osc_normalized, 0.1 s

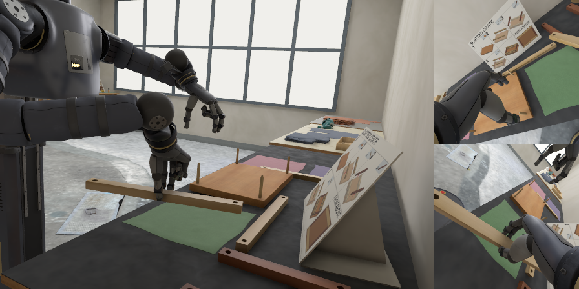R 473 -214 905, 0 0 -100, 1 100 0, 23, tips 15 27 124, 24 65 125, 7 65 125, -10 43 56, -22 42 51. L 486 75 1025, 0 0 -100, -99 14 0, 82, tips 15 2 124, 24 -93 125, 6 -97 125, -9 -40 67, -22 -39 60. Base. Camera 708 -881 1160, -17 97 -19, 98 19 8

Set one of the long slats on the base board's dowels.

[-0.063, 0.153, 0.031, -0.003, -0.001, 0.123, 0.83, 0.000, 0.000, 0.000, 0.000, 0.000, 0.000, 0.000, 0.000, 0.000, 0.000, 0.000, 0.000, 0.000, 0.000, 0.000, -0.006, 0.023, -0.002, 0.000, 0.001, -0.087, -0.54, 0.000, -0.016, -0.002, 0.000, 0.015, 0.000, 0.000, 0.010, 0.000, 0.000, 0.000, 0.000, 0.000, 0.000, 0.000, 0.000, 0.000, 0.000]
